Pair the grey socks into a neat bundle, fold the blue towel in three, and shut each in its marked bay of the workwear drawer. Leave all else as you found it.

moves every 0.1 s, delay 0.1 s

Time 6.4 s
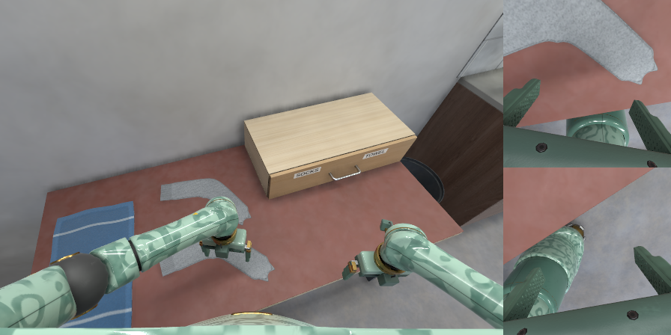C552 R581678295500600501600500499110e615595238 L476688317500599489599499489110e427598281 E500552

L417485561505486501500e469462530
L426480555507486501500e474467522
L441479544507489501500e480474515
L464485526505493501500e488484508
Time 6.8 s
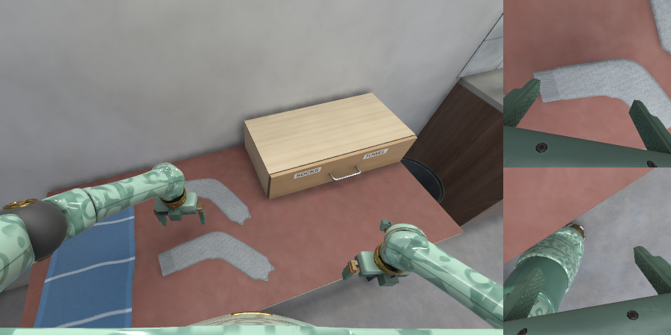C552 R581678295500600501600500499110e615596237 L446683340500600495600500507110e418587289 E500552

L484493512
L497498502
L500500499500500500500
hold
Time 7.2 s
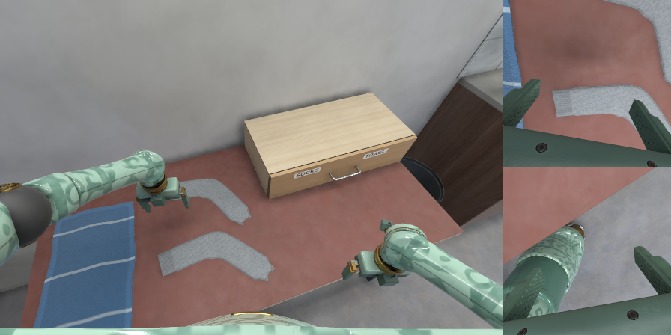C552 R581678295500600501600500499110e615596238 L436679348500600500599500513110e415583292 E500552

hold
R497501500
R489504501499502502500e495504506
R475509503497505505500e490507514
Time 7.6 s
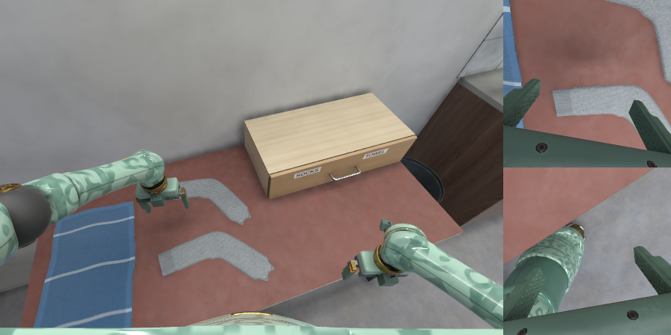C552 R580678295500600501600500499110e615596238 L436679347500600500599500513110e415583292 E500552

R461513506495508507500e484511522
R449515510494510508500e477512530
R440514513494511507500e472511538
R436511516493511506500e467507545
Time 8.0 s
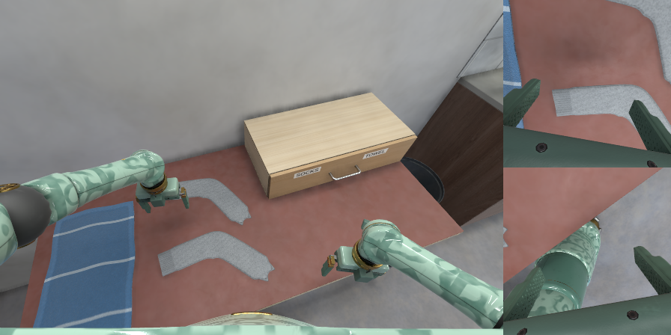C552 R565684298490599495599509488110e608600247 L436679347500600500599500513110e415583292 E500552

R438507520493510504500e464501550
R444503526495510500500e461494553
R453498531497510497500e460487553
R464493537500510494500e461481550
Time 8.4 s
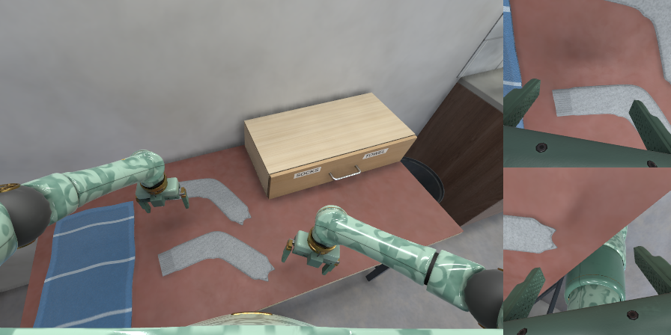C552 R538688307484598487595512471110e592601268 L436679347500600500599500513110e415583292 E500552

R475489542503510492500e464477544
R485486544505510492500e468475538
R492485542507509492500e473475530
R496485536507507493500e478478522
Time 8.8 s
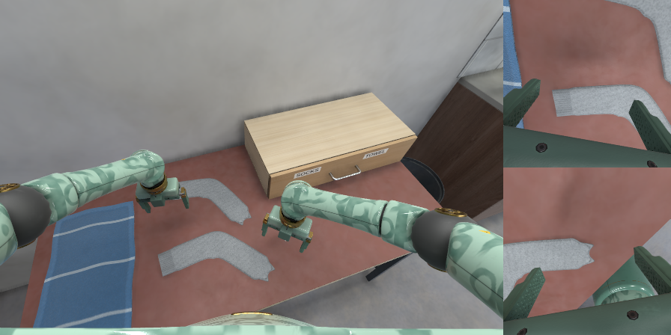C552 R526684324493599492590503457110e576591288 L436679347500600500599500513110e415583291 E500552

R498488526505505495500e485485514
R499492515503503498500e493492507
Re499497502
hold
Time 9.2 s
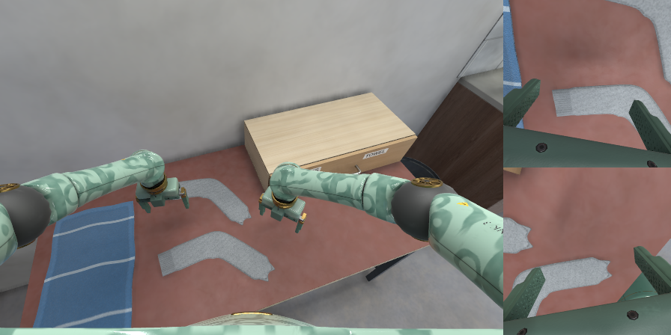C552 R525679337500600499586500449110e569585295 L436679347500600500599500513110e415583292 E500552

hold
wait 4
R500499499
hold
hold
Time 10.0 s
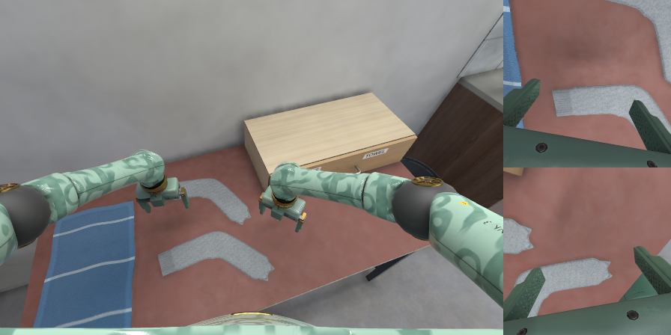C552 R525679337500600500586500449110e569584295 L436679347500600500599500513110e415583292 E500552

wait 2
L501499500
hold
Re505502502 L500499500e494501500
Le492503500
Re507504503 Le492504500
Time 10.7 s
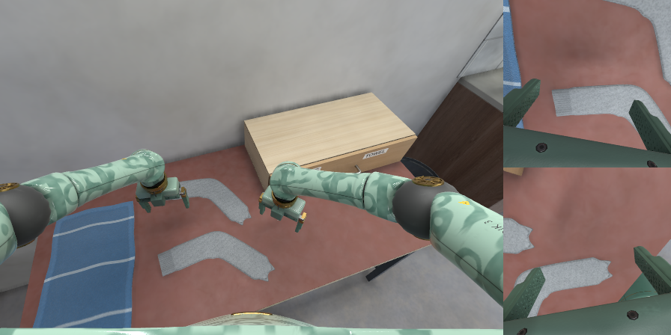C552 R525678337500600500586500450110e570584295 L436678348500600500599500513110e414582292 E500552

R500498500e506503502 Le493503500
Re507505502 L500499499e492504500
Re507505503 Le491505500
Re507506504 Le491506500
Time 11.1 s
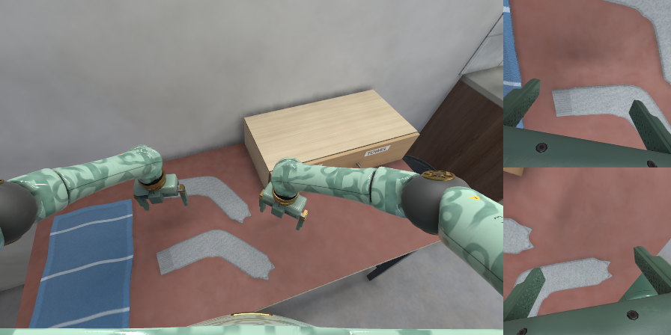C552 R525674336500600500586500449110e572582296 L436674347500600500599500513110e411580292 E500552

R500499500e507506504 Le491506500
Re508507504 L500499500e490507500
Re508508504 Le490507500
Re508508504 Le490508500
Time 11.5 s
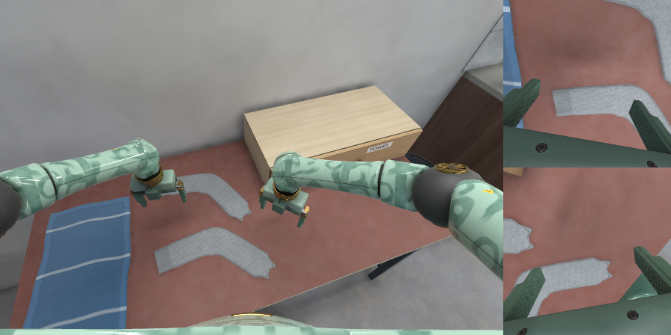C552 R525668336500600500586500449110e576579298 L436668347500600500599500513110e407577291 E500552

Re508508505 Le490508500
R500499500e508509505 Le490509500
Re508510505 Le490509500
Re508510505 Le490509501
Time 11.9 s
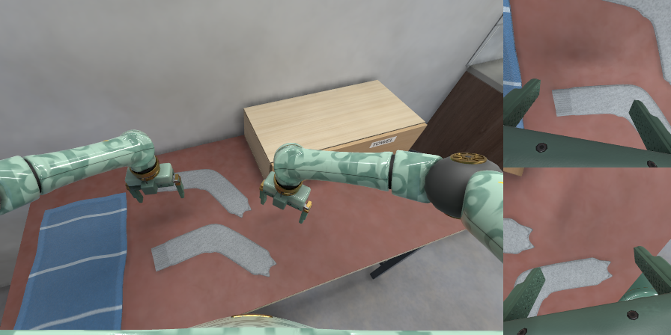C552 R525660335500600500586500450110e579575299 L436660346500600500599500513110e402573291 E500552

Re507510505 L500499499500500500500e490510500
Re507509505 Le491510500
Re506509505 Le492510501
Re506509505 Le493510501
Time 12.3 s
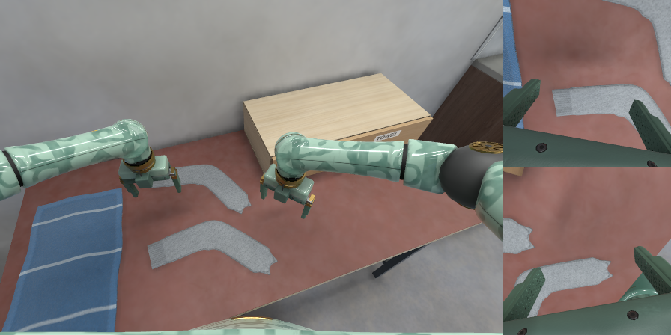C552 R525650335500600500586500449110e584570301 L436650345500600500599500513110e397568290 E500552

Re506509505 Le493510501
Re506508505 Le493510501
Re505509505 Le493511501
Re505509505 Le493510501
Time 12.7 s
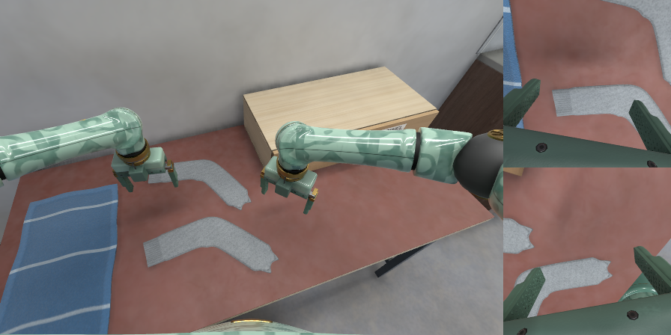C552 R525641333500600500586500449110e586565302 L436641344500600500599500513110e394564289 E500552

Re505509505 Le494510502
Re505509505 Le494510502
Re504508506 Le494511502
Re504508506 Le494511502
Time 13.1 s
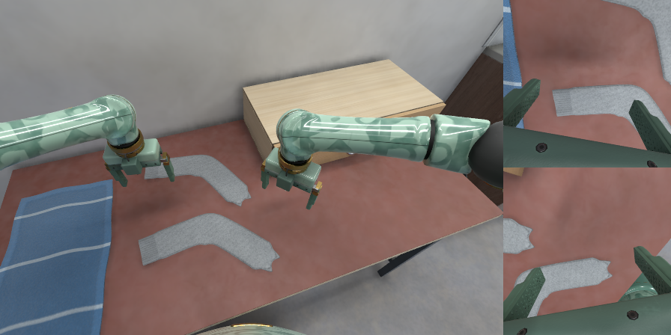C552 R525634332500600500586500449110e588561302 L436633343500600500599500513110e392559289 E500552

R501500500e504509505 Le494511502
Re504509505 Le495511502
Re503508506 Le495511502
Re503508506 Le495511502
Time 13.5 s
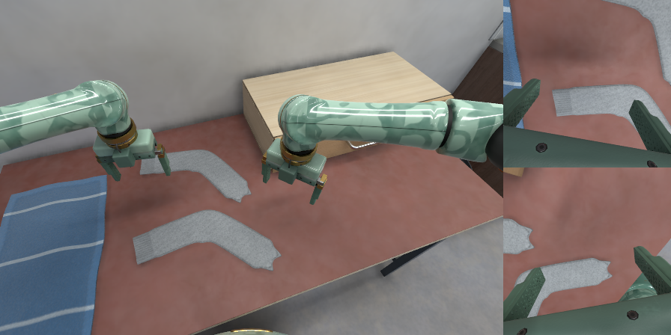C552 R525624330500600500586500449110e590555302 L436624341500600500599500513110e389555287 E500552

Re503508506 L500500500e495511502
Re503509506 Le495511503
Re503509506 Le495512503
Re502508506 Le496512503
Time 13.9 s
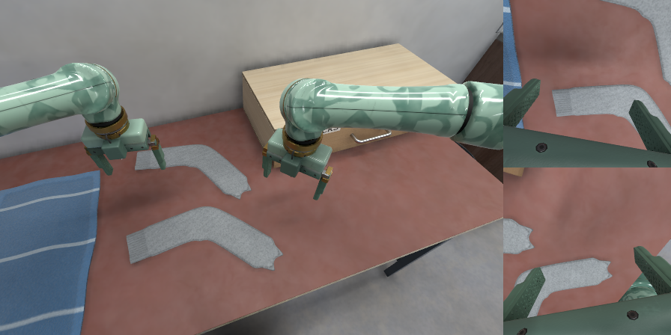C552 R525615327500600500586500449110e592549302 L436615338500600500599500513110e387550286 E500552

R500500500e502508506 Le496511503
Re502508506 Le496511503
Re501507505 L500501499e497510503
Re501505504 Le498509502
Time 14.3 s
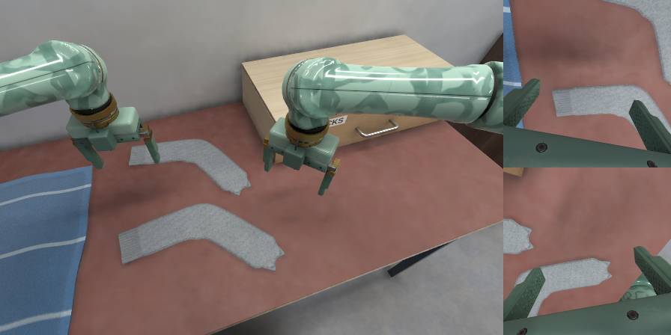C552 R525605324499600500586500449110e593543302 L436605335500600500599500513110e385546284 E500552

Re501505504 Le498508502
R500501499e501505504 Le498507502
Re501505504 Le498506502
Re500504503 Le498506502
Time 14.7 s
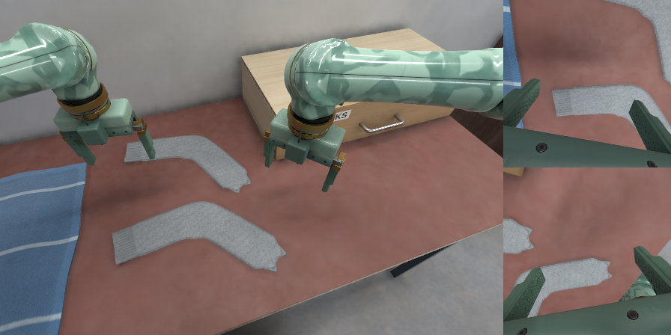C552 R525599322499600500586500449110e594539301 L436599333500600500599500513110e383543282 E500552

Re500504503 Le499505502
hold
Re500503502 Le499504501
hold
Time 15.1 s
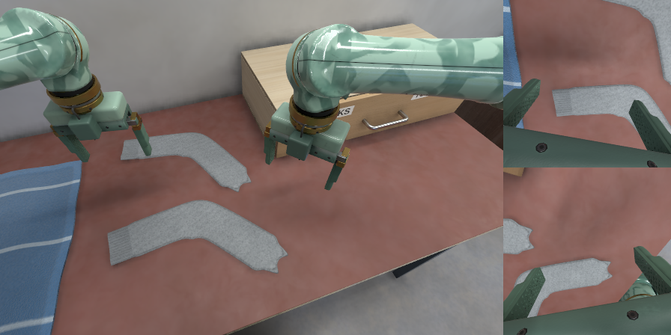C552 R525595321500600500586500449110e594536301 L436595331500600500599500513110e383541282 E500552

Re500502502 Le499504501
R500500500 L501500500
hold
hold
